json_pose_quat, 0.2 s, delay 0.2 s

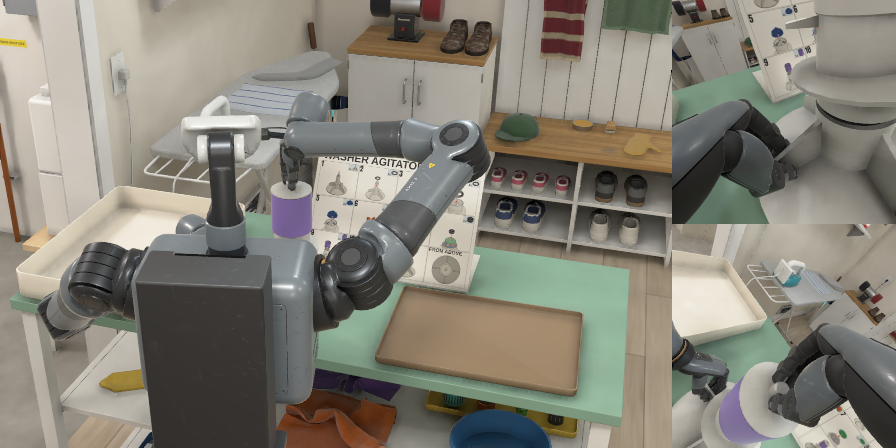R 571 -37 323, 0 4 -100, 96 26 1, 13, tips 16 30 124, 25 59 126, 6 60 125, -14 43 56. L 597 39 39, -16 -44 -88, -94 34 0, 0, tips 17 -38 123, 24 -54 124, 6 -54 124, -13 -54 120. Base. Camera -1220 -272 1161, 88 7 -46, 8 -100 1
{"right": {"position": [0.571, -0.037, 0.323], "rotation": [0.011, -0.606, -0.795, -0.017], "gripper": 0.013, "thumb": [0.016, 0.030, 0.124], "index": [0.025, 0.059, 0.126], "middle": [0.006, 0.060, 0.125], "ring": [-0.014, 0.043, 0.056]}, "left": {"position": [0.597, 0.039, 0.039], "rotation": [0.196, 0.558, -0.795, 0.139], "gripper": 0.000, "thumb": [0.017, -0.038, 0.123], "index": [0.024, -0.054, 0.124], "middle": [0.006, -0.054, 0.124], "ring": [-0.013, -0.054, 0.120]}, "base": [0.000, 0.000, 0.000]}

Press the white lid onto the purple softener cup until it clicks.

{"right": {"position": [0.572, -0.038, 0.317], "rotation": [0.012, -0.607, -0.795, -0.016], "gripper": 0.001, "thumb": [0.024, 0.074, 0.100], "index": [0.023, 0.031, 0.111], "middle": [0.006, 0.041, 0.115], "ring": [-0.013, 0.042, 0.057]}, "left": {"position": [0.598, 0.039, 0.036], "rotation": [0.196, 0.558, -0.794, 0.138], "thumb": [0.023, -0.075, 0.103], "index": [0.022, -0.028, 0.110], "middle": [0.006, -0.042, 0.117], "ring": [-0.013, -0.050, 0.118]}}
